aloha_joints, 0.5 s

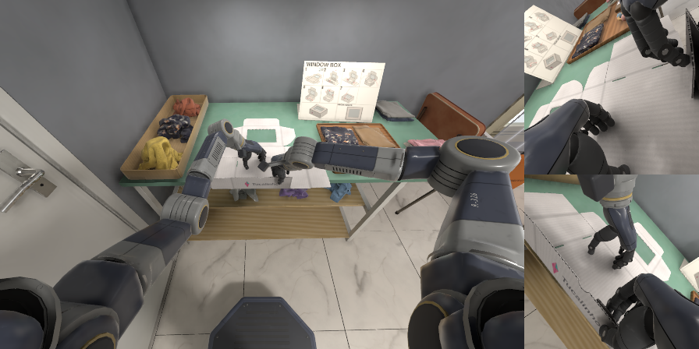R joints 29 90 -104 90 61 -53 56, 549 -61 62, -5 -2 -100, 95 32 -5, 10, tips 15 31 124, 21 57 125, 4 56 125, -12 53 122, -28 54 109. L joints -5 61 -7 34 36 -71 -55, 673 35 16, 1 0 -100, -50 87 0, 60, tips 15 -12 124, 21 -86 125, 4 -87 125, -13 -88 122, -27 -89 109. Torso joints 507. Base. Head 0 49. Camera 111 -1 585, 66 0 -75, 0 -100 0
[-0.088, 1.061, -0.128, 0.585, 0.625, -1.237, -0.962, 0.62, 0.015, -0.012, 0.124, 0.021, -0.086, 0.125, 0.004, -0.087, 0.125, -0.013, -0.088, 0.122, -0.027, -0.089, 0.109, 0.505, 1.562, -1.818, 1.578, 1.058, -0.929, 0.974, 0.11, 0.015, 0.031, 0.124, 0.021, 0.057, 0.125, 0.004, 0.056, 0.125, -0.012, 0.053, 0.122, -0.028, 0.054, 0.109, 0.507, 0.000, 0.000, 0.000, 0.001, 0.849]

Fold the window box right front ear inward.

[-0.085, 1.052, -0.126, 0.582, 0.626, -1.231, -0.970, 0.67, 0.015, -0.007, 0.125, 0.021, -0.087, 0.125, 0.004, -0.087, 0.125, -0.013, -0.088, 0.122, -0.028, -0.089, 0.109, 0.503, 1.562, -1.818, 1.575, 1.060, -0.929, 0.972, 0.20, 0.015, 0.027, 0.124, 0.021, 0.062, 0.125, 0.004, 0.061, 0.125, -0.012, 0.057, 0.122, -0.028, 0.060, 0.109, 0.506, 0.000, 0.000, 0.000, 0.000, 0.849]
